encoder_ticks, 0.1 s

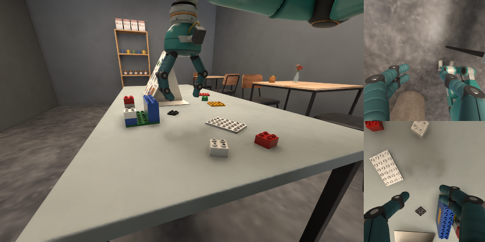R joints 102 69 -55 112 91 -99 -25, 496 -191 96, 1 0 -100, -2 100 0, 60, tips 0 -39 145, 12 38 147, -12 39 147. L joints 136 125 -83 131 -66 100 -52, 330 391 195, 0 0 -100, 0 -100 0, 60, tips 0 39 145, 12 -38 147, -12 -38 147. Torso joints 309. Base. Camera 171 -39 150, 85 -39 -35, -42 -91 0
3205,2837,1426,3319,3089,922,1759,60,0,-39,145,12,38,147,-12,39,147,3599,3467,1107,3543,1294,3191,1455,60,0,39,145,12,-38,147,-12,-38,147,309,0,0,2048

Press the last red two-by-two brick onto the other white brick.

3130,2949,1459,3446,3118,962,1757,61,0,-39,145,12,38,146,-12,39,147,3599,3466,1108,3544,1294,3192,1456,60,0,39,145,12,-39,147,-12,-39,147,309,0,0,2048
